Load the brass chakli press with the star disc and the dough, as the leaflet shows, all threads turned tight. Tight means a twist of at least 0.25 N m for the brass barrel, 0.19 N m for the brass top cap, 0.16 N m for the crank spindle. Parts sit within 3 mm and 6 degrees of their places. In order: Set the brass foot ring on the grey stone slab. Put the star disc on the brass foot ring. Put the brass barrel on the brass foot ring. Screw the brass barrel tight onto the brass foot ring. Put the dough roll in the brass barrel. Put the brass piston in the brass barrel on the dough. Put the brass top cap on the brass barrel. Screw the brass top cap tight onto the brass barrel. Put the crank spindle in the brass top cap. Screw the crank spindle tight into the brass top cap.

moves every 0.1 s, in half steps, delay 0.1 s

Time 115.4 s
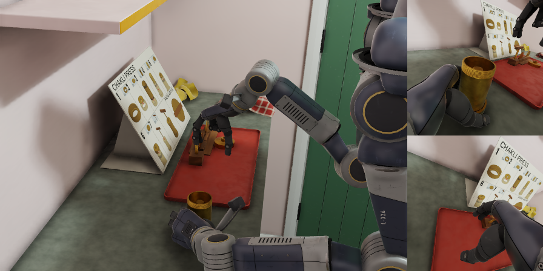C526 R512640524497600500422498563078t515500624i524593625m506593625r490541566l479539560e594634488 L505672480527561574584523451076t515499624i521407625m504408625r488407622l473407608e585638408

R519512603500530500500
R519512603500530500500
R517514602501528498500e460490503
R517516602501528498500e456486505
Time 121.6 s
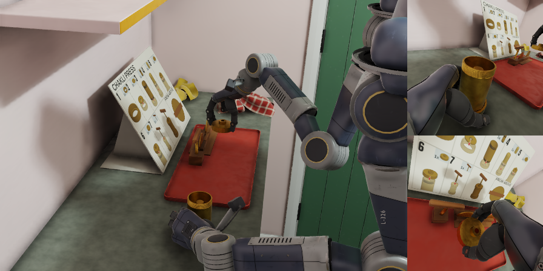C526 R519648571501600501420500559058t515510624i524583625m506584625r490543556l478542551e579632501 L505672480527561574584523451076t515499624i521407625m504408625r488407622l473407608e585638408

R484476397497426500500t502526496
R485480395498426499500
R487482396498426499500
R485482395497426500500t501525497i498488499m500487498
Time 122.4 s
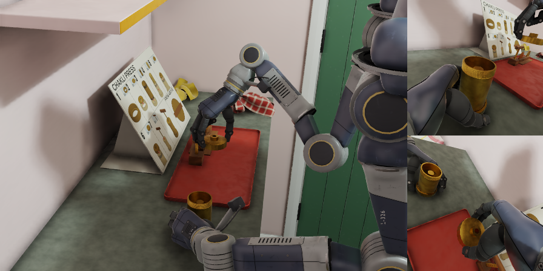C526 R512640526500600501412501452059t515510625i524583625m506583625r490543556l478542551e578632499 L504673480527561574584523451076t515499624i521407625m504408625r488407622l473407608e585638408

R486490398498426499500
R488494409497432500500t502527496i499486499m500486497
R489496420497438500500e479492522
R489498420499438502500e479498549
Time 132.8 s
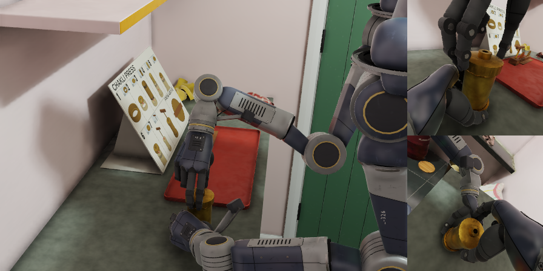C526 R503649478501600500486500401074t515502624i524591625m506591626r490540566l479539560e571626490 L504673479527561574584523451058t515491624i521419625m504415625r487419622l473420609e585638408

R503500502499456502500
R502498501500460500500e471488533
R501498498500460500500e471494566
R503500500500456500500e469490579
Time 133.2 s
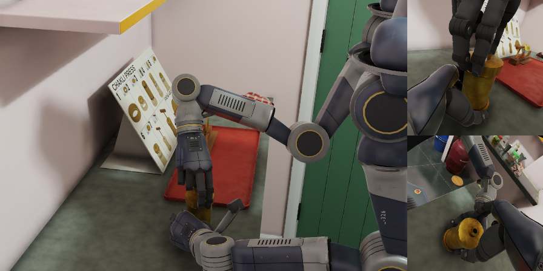C526 R503649478500600500524500403074t515502624i524591625m506591626r490540566l479539560e563621494 L504673479527561574584523451058t515491624i521419625m504415625r487419622l473420609e585638408

R503500500500450500500e463478577
R503500500500446500500e457466568 Lt498484499r501503499
R502500501500444500500e455456554
R503500500500436500500e451440543
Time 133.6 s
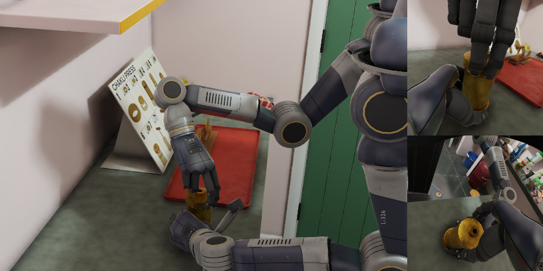C526 R503649478500600500562500422074t515502624i524591625m506591626r490540566l479539560e553614513 L504673479527561574584523451058t515491624i521419625m504415625r488419622l473420609e585638408

R504500498500426500500e445424531
R503500502498428499500e449422515 Lt498482498i500508499
R503504502498442499500e465440497
R503508500500462500500
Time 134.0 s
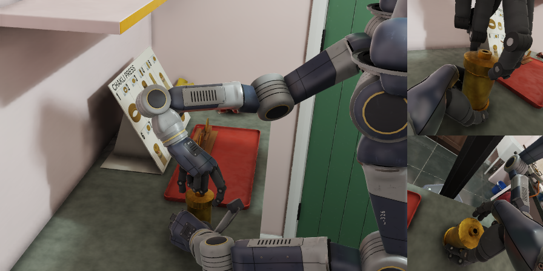C526 R503649478500600500591500458074t515502624i524591625m506591626r490540566l479539560e545602517 L504673479527561574584523451058t515491625i521419625m504415625r488419621l473420609e585638408

R503504500500482500500 Lt498483498
hold
hold
Rt500506500i500494500m500494500
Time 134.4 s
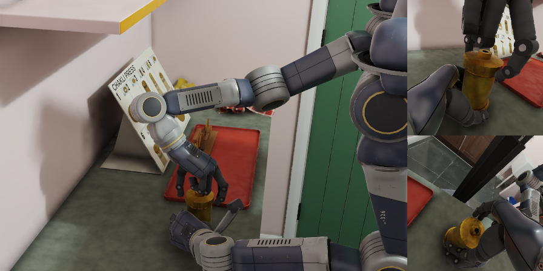C526 R503650478501600500597499475074t515502624i524591625m506591626r490540566l479539560e542598515 L504673479527561574584523451058t515490624i521419625m504415625r488418621l473420609e585638408

Rt500505500i500499500m500496500 Lt498484499i500507500r501502500
Rt500511500i499494500m500495499r500500499l500501499 Lt498485499
Rt500503500i500495500m500496500r501500500l500501500
Rt500499500m500495500r500500501 Lt498484498
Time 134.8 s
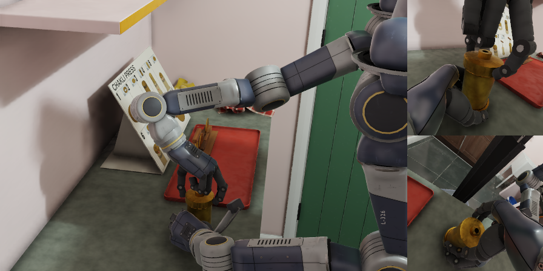C526 R503650478501600500597499474062t515509625i524586625m506586625r490540565l479539559e542598515 L504673479527561574584523451058t515491624i521419625m504415625r488418621l473420609e585638408

Rt500502500i500499500m500499500r500500501 Lt498483498
Rt501517499i499493500m500494499r500500498l500500498
R502500501t502530495i499487499m500488497r500500497
R502500501500504500500t502536492i499483498m500484496r500500497l501500497
R504500501500518500500t503534493r500500497l501500497e503504517
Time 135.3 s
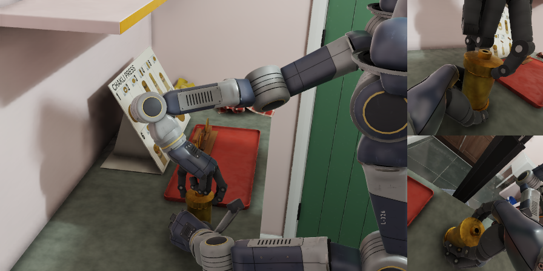C526 R503650478501600500597499474059t515510624i524584625m506584625r490540564l479540558e542598515 L504673479527561574584523451058t515490624i521419625m504415625r488418621l473420609e585638408

R504502501500540500500t503535492i498481498m499482496r500500497 Lt498484499
R504502501500570500500t503533493i498482498m499483497r500500497l500500498
R504502501500596500500t503530494i498484498m499485497r500500497l500500498
R504502501500608500500t503527496i499486499m500487498l500500498
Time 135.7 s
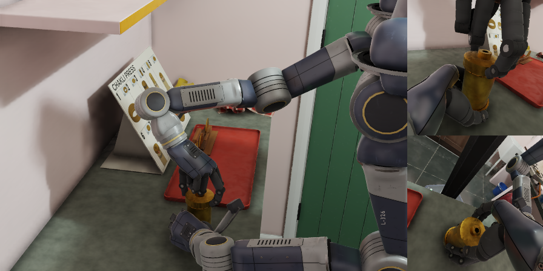C526 R503650478500600500585500447058t514511624i524584625m506584625r490540561l479540555e546603521 L504673478527561574584523451058t515490624i521419625m504415625r488418621l473420609e585638408

R503502500500610500500t503524496i499487499m500488498r500501497l500501498 Lt498483498
R503502500500610500500t503522497i499489499m500489498l500501498 Li499508499
R503502500499610502500t503521498m500490499l500501498 Lr500503500
R503502500500610500500r499501499 Lt499483498
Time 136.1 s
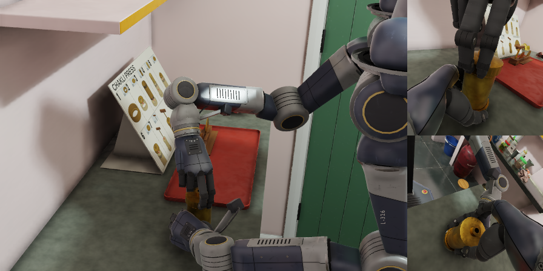C526 R503650478501600500510500400059t515510624i524584625m506584625r490541557l479541552e567623531 L504673479527561574584523451058t515490624i521419625m504415625r488418621l473420609e585638408

R503502500500608500500t502523497l500501499
R503502500500608500500t503526496i499488499m500488498r500501499
R503502500500610500500t503529495i499486499m500487497r500502499 Lt499485499i500507500
R501500498502610501500t503529495m500486497
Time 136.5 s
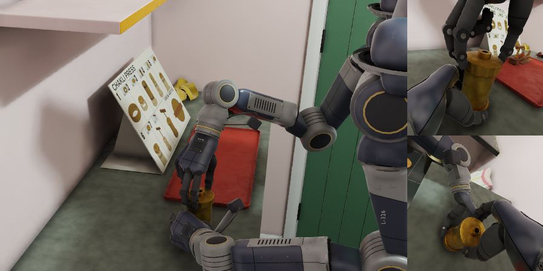C526 R503650478501600499443500418059t515510624i524584625m506584625r490541557l478542551e580631527 L504673479527561574584523450058t515490624i521419625m504415625r488418622l473420609e585638408

R501500498503608500500i498485499
R501500498503608500500e503504475 Lt499484499
R501500498502610501500i498486499m500487498 Li500508499
R500500500502610501500 Lt499483498
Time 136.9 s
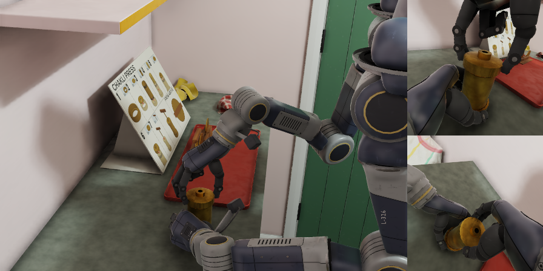C526 R503650478501600499400501496058t515510624i524583625m506583625r490543556l478542551e585635519 L504673479527561574584523450058t515490624i521419625m504415625r488418622l473420609e585638408

R500500500500610500500t503528496
R500500500501610498500
R500500500503600500500
R502500501503572500500t503527496i499488499m500489498 Lt499484499i500507500
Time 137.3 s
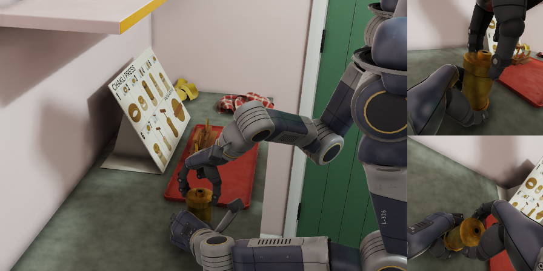C526 R503650478500600499428501569058t515510625i524583625m506583625r490543556l478542551e573630509 L504673479527561574584523451058t515490624i521419625m504415625r488418622l473420609e585638408

R502498501501548498500t503526496
R502498501500538500500e488490462 Lt499485499i500506500
R502498501500534500500t503527496e509498437
R502498501500534500500e521498421 Lt499484499i500507500
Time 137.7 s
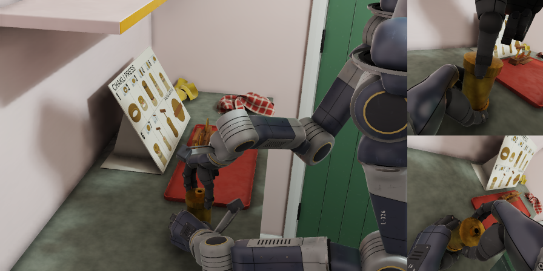C526 R503650478500600499455500589059t515510625i524583625m506583625r490543556l478542551e569627503 L504673479527561574584523451058t515491624i521419625m504415625r488418622l473420609e585638408

R502498501500534500500e519490420 Li500507499
R500498503500542500500e513478418
R500498503500552500500e505466412 Lt499483498i500508499
R500498503500556500500e497454413
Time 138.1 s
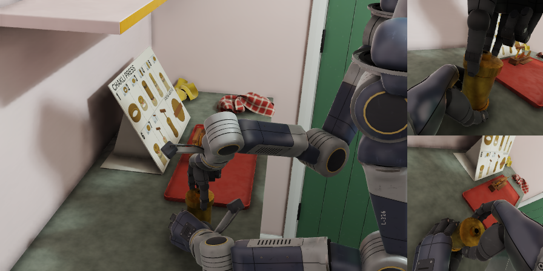C526 R503650478500600499481501598059t515510625i524583625m506583625r490543556l478542551e573625486 L504673478527561574584523451058t515490624i521419625m504415625r488418622l473420609e585638408

R502498504500560500500e486442421
R501498506500574500500e471422424
R502500504500584500500e455404437 Lt499485499i500507500
R503500502501562498500e462426464
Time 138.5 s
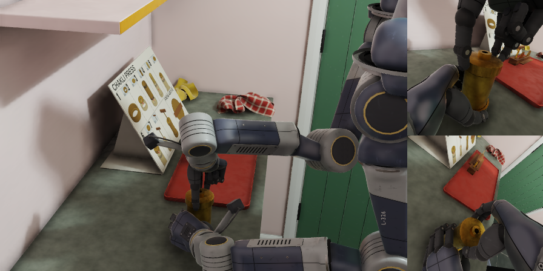C526 R503650478500600499529501596059t515510625i524583625m506583625r490543556l478542551e570613468 L504673478527561574584523451058t515490624i521419625m504415625r488418622l473420609e585638408

hold
R503498502500506500500
Lt499484499
hold
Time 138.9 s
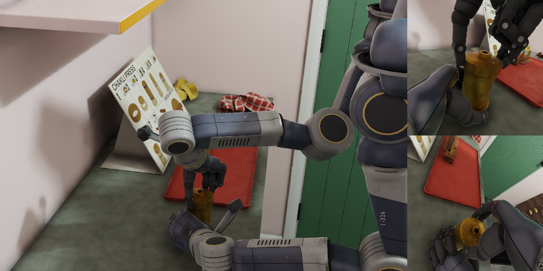C526 R503650478501600500554500584059t515510625i524583625m506583625r490543556l478542551e565603463 L504673479527561574584523451058t515491624i521419625m504415625r488418622l473420609e585638408

hold
Lt499483498
Li500508499
R502498504
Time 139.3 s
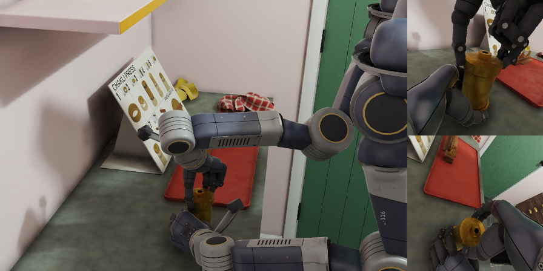C526 R503650478501600500554500584059t515510625i524583625m506583625r490543556l478542551e565603464 L504673479527561574584523451058t515490624i521419625m504415625r488418622l473420609e585638408

hold
Lt499484499i500507500
hold
hold
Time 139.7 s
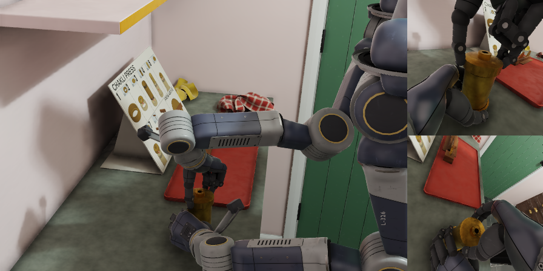C526 R503650478501600499554500584059t515510625i524583625m506583625r490543556l478542551e565603464 L504673478527561574584523451058t515490624i521419625m504415625r488418622l473420609e585638408

Rt502518498i499492499m500492498
Rt500504500i500498500m500498500
Rt500499500i500501500m500501500
Rt500498500i500503500m500503500
Rt501498500i500504500m500504500
Rt501496500i500505500m500505500r500500501l500500501
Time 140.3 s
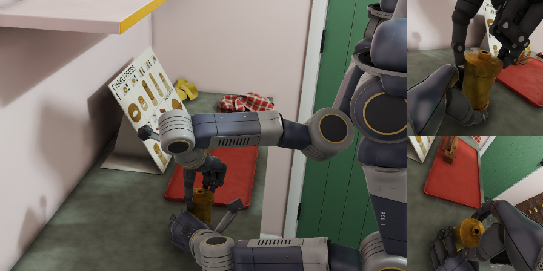C526 R503650478501600500554500584064t515506624i524585625m506585625r490543556l478542551e565603464 L504673478527561574584523451058t515490624i521419625m504415625r488418622l473420609e585638408

Rt501495500i500505500m500505500r500498504l501498503
Rt500496500r500499503l501497504
Rt500499500r500498506l501498505
Rr500500504l500499504
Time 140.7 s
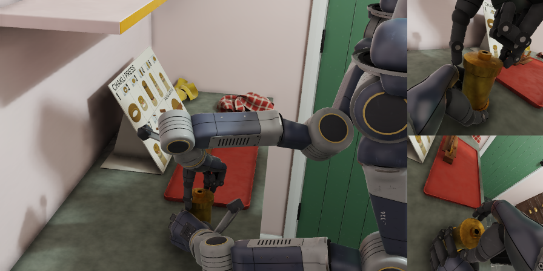C526 R503650478501600500554500584074t515502625i524591625m506591625r490541560l479539555e565603464 L504673478527561574584523451058t515490624i521419625m504415625r488418622l473420609e585638408

R503498502500494500500r500500504l500500503
R503492502500480500500r500500502e517506490
R503488500499460502500r500500502l500500502e535518486
R503492500499432502500e559544494
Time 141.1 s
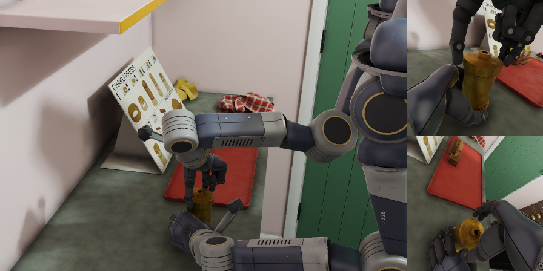C526 R503649478501600499540501592074t515502624i524591625m506591625r490541564l478539558e569605462 L504673478527561574584523451058t515490625i521419625m504415625r488418622l473420609e585638408

R503498502502408501500r500500502
R503500502502396501500r500499501
R503498500500394500500
R503498500500396500500
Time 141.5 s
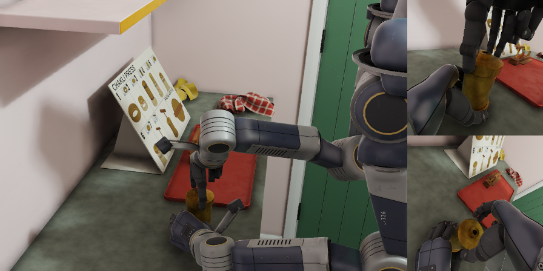C526 R503649478500600499477501597074t515502624i524591625m506591625r490540566l478539559e582617464 L504673478527561574584523451058t515490625i521419625m504415625r488418622l473420609e585638408

R503500502500396500500
R503500502500394500500e548548560
R502498501500394500500
R502498501499396502500
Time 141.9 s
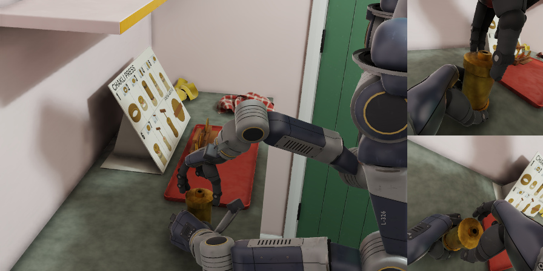C526 R503649478501600500414501552074t515502624i524591625m506591625r490540566l478539559e595630476 L504673478527561574584523451058t515490625i521419625m504415625r488418622l473420609e585638408

R503500502499396502500
R503500502500396500500
R502500501500396500500
R502500501498396499500e450488500
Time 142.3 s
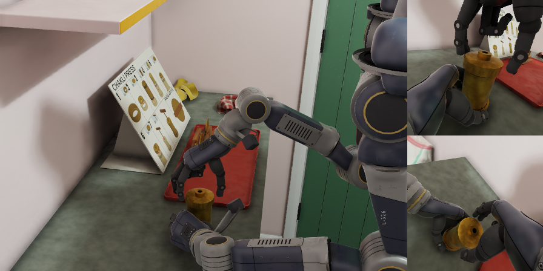C526 R503649478500600500403500476074t515502624i524591625m506591625r490540566l478539559e596634487 L504673479527561574584523451058t515490625i521419625m504415625r488418622l473420609e585638408

R503500500498394499500
R501498498497394500500
R502498501499396502500
R502498501500396500500e412460508
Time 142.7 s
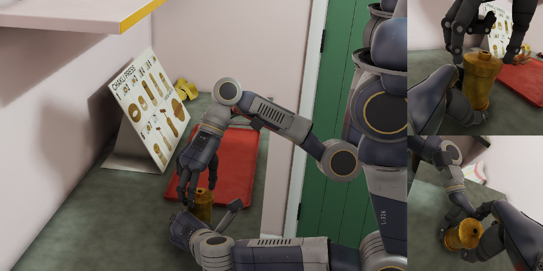C526 R503649478500600500457500410074t515502624i524591625m506591625r490540566l478539559e579629489 L504673479527561574584523451058t515490625i521419625m504415625r488418622l473420609e585638408

R502498501500402500500
R502498501500426500500
R503500502500450500500 Lt499483498i499508499
R503498500500458500500e469486525
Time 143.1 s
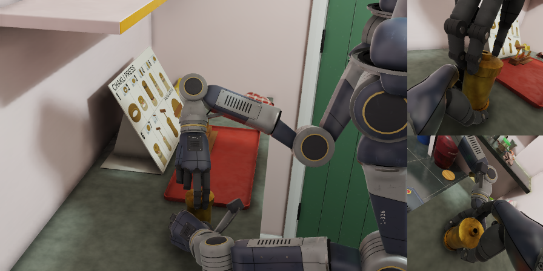C526 R503649478500600500513500401074t515502624i524591625m506591625r490540566l478539559e566622492 L504673479527561574584523451058t515490624i521419625m504415625r488418622l473420609e585638408

R501496498499460502500e470492555
R502498501499458502500e470492575
R502500501500452500500e465482578
R503502500500448500500e458470571 Lt498484499i500507500m500506500
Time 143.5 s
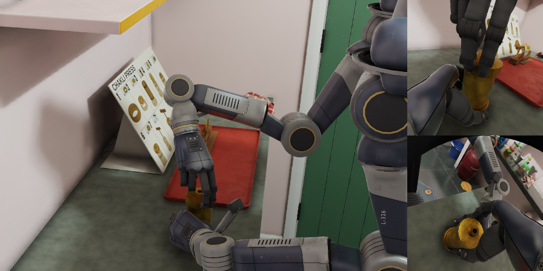C526 R503649478499600500541500409074t515502624i524591625m506591625r490540566l478539559e561621501 L504673479527561574584523451058t516490624i521419625m504415625r488418622l473420609e585638408

R503502500498446499500e456458560
R503500500498440499500e452446549
R503498500500428500500e446430537
R504500501500424500500e445420521 Lt499483498i500508499
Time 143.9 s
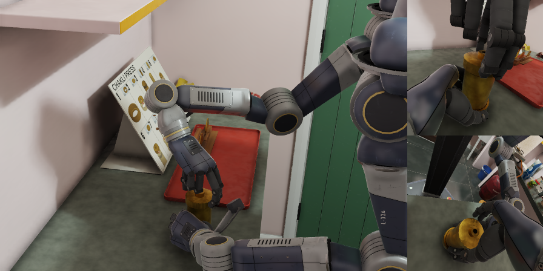C526 R503649478500600500576500435074t515502625i524591625m506591625r490540566l478539559e552612515 L504673479527561574584523451058t515490625i521419625m504415625r488418622l473420609e585638408

R503504502500436500500e458432504
R502508501500454500500
R504506498500474500500e487476488
R504500498500490500500
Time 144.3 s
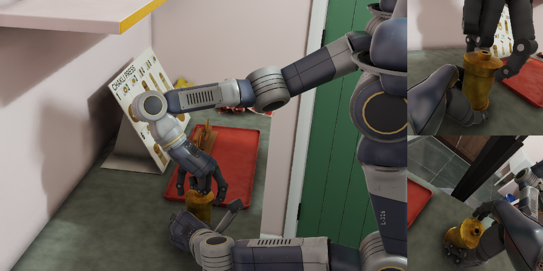C526 R503650478500600500596500473074t515502625i524591625m506591625r490540566l478539559e543599516 L504673479527561574584523451058t516490624i521419625m504415625r488418622l473420609e585638408

Lt498484498
Rt500502500i500497500m500497500
Rt500511500i500489500m500489500
Rt500506500i500496500m500497500 Lt498485499i500506500r500502500
Rt499500500i500499500m500499500 Lt498486499
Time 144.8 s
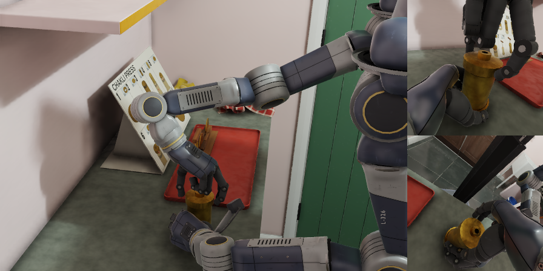C526 R503650478500600500597499475067t515505625i524587625m506587625r490540566l478539559e542598516 L504673479527561574584523451058t515490624i521419625m504415625r488418622l473420609e585638408

R502500501t500506500i499496500m500496499
Rt501521498i499489499m500489498r500500498l501501498
Rt502533494i499483498m500483496r500500497
Rt502534493i499482498m500483496l501501497
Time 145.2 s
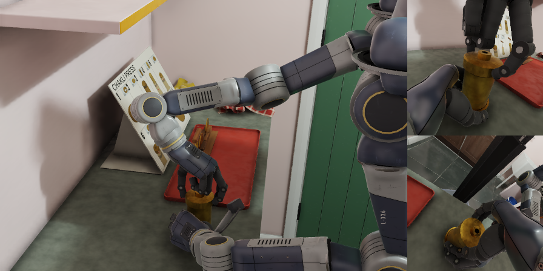C526 R503650478501600500597499475060t515509625i524584625m506584625r490540565l478539559e542598516 L504673479527561574584523451058t515490624i521419625m504415625r488418622l473420609e585638408

Rt502535493i499480498m500481496r500500497
R504500501500512500500r500500497l500500498
R504500501500530500500t501532494i498482498m499482497r500500497l500500498
R502502501500560500500t502530494i498484498m499484497r500500497l500500498
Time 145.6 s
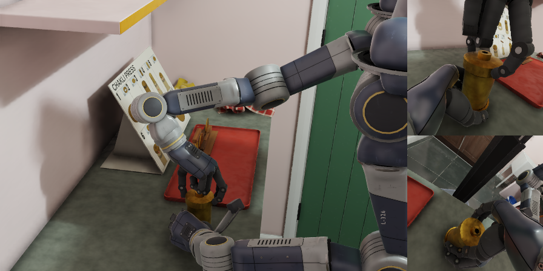C526 R503650478500600500596500471058t515510625i525582625m507583625r490540562l479540556e542598517 L504673479527561574584523451058t515491624i521419625m504415625r488418622l473420609e585638408

R502502501500588500500t502527496i498486499m499486498l500501498
R502502501499604502500t502524497i498487499r500501497l500501498
R502502501500610500500t502523497i498488499m500487498l500501498
R502502501500610500500t502522497l500501498e582572540
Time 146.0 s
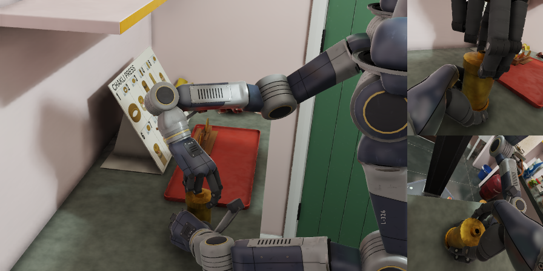C526 R503650478500600500564500423058t515510625i524583626m506584625r490540559l478541553e551609526 L504673479527561574584523451058t515490624i521419625m504415625r488418622l473420609e585638408

R500502500500610500500r500501499
R500502500502610501500t502525496i499486498m500486497 Lt499485499i500507499
R502502501502608501500
R500502503500608500500t501527496i499485498m499485497r499501499
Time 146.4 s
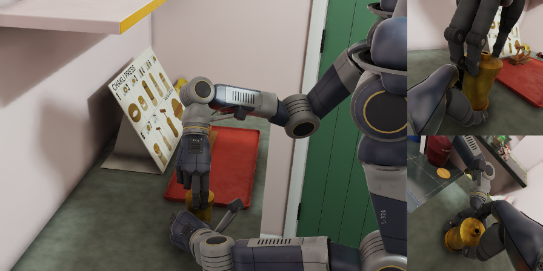C526 R503650478501600500487500401059t516510624i524583626m506583625r490542557l478542551e570624531 L504673479527561574584523450058t515490624i521419625m504415625r488418622l473420609e585638408

R500500503500610500500
R500500503503610500500t501526496r499501499
R500500503503608500500m500486497
R500500503503608500500
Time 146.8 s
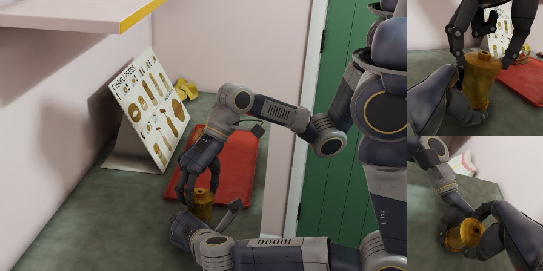C526 R503650478501600499419500441058t516510624i525583625m506583625r490542556l478542551e585634525 L504673479527561574584523450058t515490624i521419625m504415625r488418622l473420609e585638408

R502500504503608500500
R502500504500608500500
R500500503500610500500
R500500503501610498500i498486499
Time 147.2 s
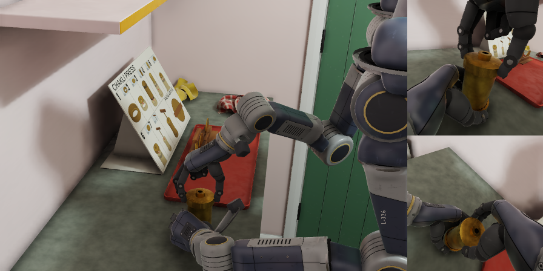C526 R503651478500600499402500518058t516510624i525583625m507583625r489543556l478542551e584635518 L504673479527561574584523450058t515491624i521419625m504415625r488418622l473420609e585638408

R502500501501606498500
R503500502501584498500
R503498502501554498500t500526496m499487498
R505498504500538500500
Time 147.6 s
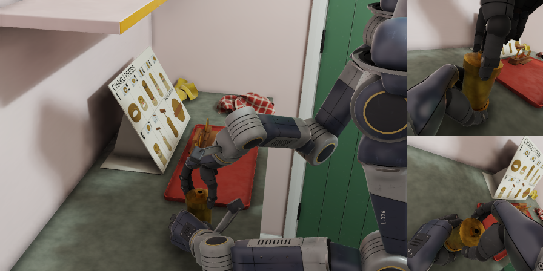C526 R503651478500600500440500580058t516509624i525582625m507583625r489543556l478542551e571629508 L504673478527561574584523451058t515491624i521419625m504415625r488418622l473420609e585638408

R502498504500534500500e500496456
R502498504498532499500e518500429
R503498502498532499500t500526497i498488499m500488498e522498422
R503498502500538500500t500525497e518488421
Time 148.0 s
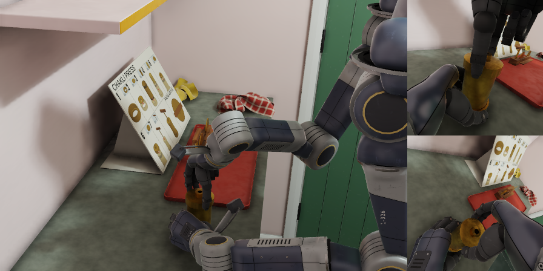C526 R503650478500600500464500593058t516509624i524582626m506582625r489543556l478542551e571627497 L504673479527561574584523451058t515491624i521419625m504415625r488418622l473420609e585638408

R502498504500546500500e511474414
R502500504500552500500t500526497e504460414
R503500502500554500500t500527496e494452421
R502498504500564500500e481436424
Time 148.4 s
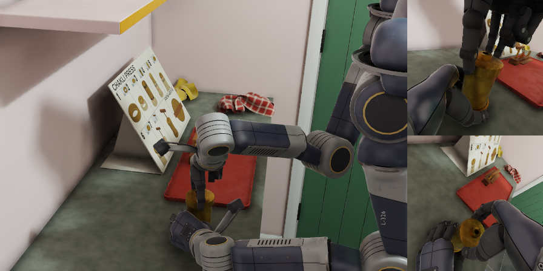C526 R503651478500600500497500600059t515508624i524581626m507582625r489543556l478542551e573622479 L504673478527561574584523451058t515490624i521419625m504415625r488418622l473420609e585638408

R504500505500578500500t501528496e466416428
R503500502500578500500e456410445
R504498501500546500500
R504498501500516500500
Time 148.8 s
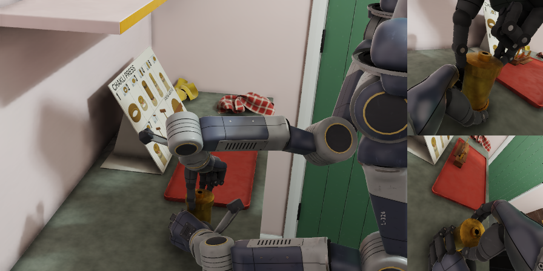C526 R503651478500600500548500588059t515508624i524581626m507582625r489543556l478542551e567606464 L504673478527561574584523451058t515491624i521419625m504415625r488418622l473420609e585638408

hold
hold
Rt501519498i499492499m500492498
R503500502t500506500i500498500m500497500
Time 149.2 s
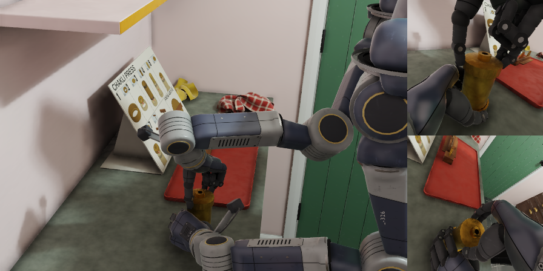C526 R503650478500600500554500584059t515508624i524581626m507582626r489543556l478542551e565604464 L504673479527561574584523451058t515491624i521419625m504415625r488418622l473420609e585638408

Rt500499500i500501500m500501500 Lt500485499m500506499
Rt500498500i500502500m500502500
Rt500497500i500503500m500503500
Rt499496500i500505500m500505500r500500501
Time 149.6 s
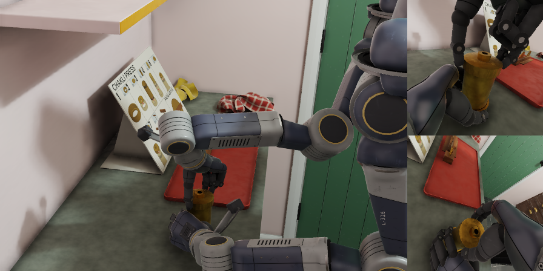C526 R503651478501600500554500584063t516506624i524583626m507584626r489543556l478542551e565604464 L504673478527561574584523451058t516491624i521419625m504415625r488418622l473420609e585638408

Rt499495500i499507500m500506500r500498503l500500503
Rt500498500r500498506l501498505
R500498503500496500500m499503500r500499504l501497504e504494495
R502492501500482500500t500501500l501498504e515500489
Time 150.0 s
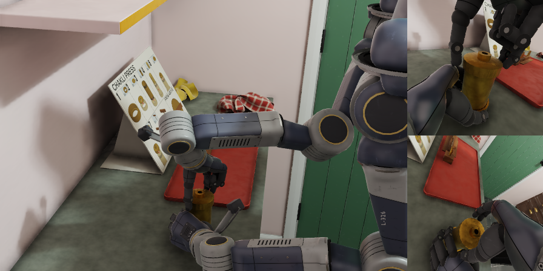C526 R503651478500600500554500584074t515502625i524590626m507590626r490541560l478541555e566604464 L504673478527561574584523451058t516491624i521419625m504415625r488418622l473420609e585638408

R503488500499462502500r500500502l500499504e533518489
R504494501499434502500l500500503e557548497
R503498502500408500500r500500502
R503500502500396500500r500500502
